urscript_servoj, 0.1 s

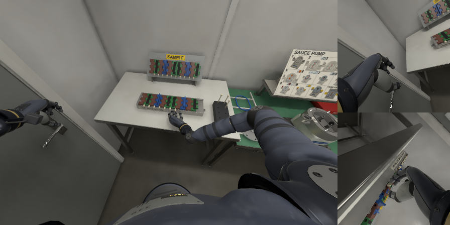R joints 59 37 -118 95 -48 -62 35, 578 -160 55, 93 -36 -9, 34 93 -17, 23, tips 15 28 124, 23 66 125, 7 66 126, -10 41 66, -22 40 59. L joints 79 94 -82 130 50 -48 52, 479 375 286, 26 0 -97, -97 0 -26, 29, tips 15 -17 125, 15 -77 125, 6 -44 74, -10 -40 66, -22 -39 60. Torso joints 820. Base. Head -11 52. Camera 124 -14 664, 60 -12 -79, -19 -98 0
servoj([1.0298, 0.6439, -2.0534, 1.6535, -0.8318, -1.0862, 0.6051]) # right
rq_move(195) # right
set_thumb([0.015, 0.028, 0.124]) # right
set_index([0.023, 0.066, 0.125]) # right
set_middle([0.007, 0.066, 0.126]) # right
set_ring([-0.010, 0.041, 0.066]) # right
set_little([-0.022, 0.040, 0.059]) # right
servoj([1.3797, 1.6476, -1.4335, 2.2734, 0.8768, -0.8376, 0.9062]) # left
rq_move(179) # left
set_thumb([0.015, -0.017, 0.125]) # left
set_index([0.015, -0.077, 0.125]) # left
set_middle([0.006, -0.044, 0.074]) # left
set_ring([-0.010, -0.040, 0.066]) # left
set_little([-0.022, -0.039, 0.060]) # left
set_torso([0.820])
set_base([0.000, 0.000, 0.0000])
set_head([-0.1955, 0.9079])

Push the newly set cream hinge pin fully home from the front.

servoj([1.0395, 0.6590, -2.0516, 1.6593, -0.8333, -1.0737, 0.6073]) # right
rq_move(194) # right
set_thumb([0.015, 0.027, 0.124]) # right
set_middle([0.006, 0.066, 0.126]) # right
set_ring([-0.010, 0.040, 0.066]) # right
servoj([1.3794, 1.6476, -1.4336, 2.2724, 0.8771, -0.8369, 0.9056]) # left
set_thumb([0.015, -0.017, 0.124]) # left
set_little([-0.021, -0.040, 0.059]) # left
set_base([0.000, 0.000, -0.0004])
